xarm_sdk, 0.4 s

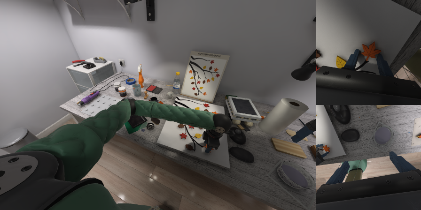R 524 -424 1040, 0 0 -100, 0 -100 0, 110. L 544 -122 795, 0 0 -100, -99 -11 0, 48. Base. Head 21 41. Camera 140 25 1397, 70 27 -66, 35 -93 -1
right.set_servo_cartesian([523.8, -424.5, 1039.5, 179.9, 0.1, -0.2])
right.set_gripper_position(850)
left.set_servo_cartesian([543.6, -122.5, 794.6, -179.9, 0.3, -83.5])
left.set_gripper_position(373)
base.move(0.0, 0.0, 0.0)
head.move(20.8, 40.7)

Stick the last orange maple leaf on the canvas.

right.set_servo_cartesian([523.2, -424.3, 1040.1, 179.9, 0.0, -0.2])
left.set_servo_cartesian([542.9, -122.6, 804.0, -179.7, 0.2, -83.5])
